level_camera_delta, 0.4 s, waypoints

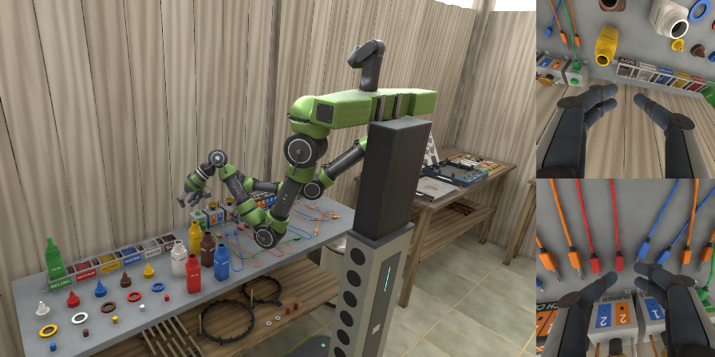R -98 842 1503, -17 98 4, -73 -10 -67, 22, tips 0 -20 146, 12 19 146, -12 19 146. L -293 631 1242, -36 90 26, -64 -3 -77, 22, tips 0 20 145, 12 -19 147, -12 -19 147. Base. Camera 902, 2 38 93, 100 -5 0

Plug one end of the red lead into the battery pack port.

R504544498498507491501t500500500i500500500m500501500 L500500500500500500501t500500500i500500500m500500500 B500500500
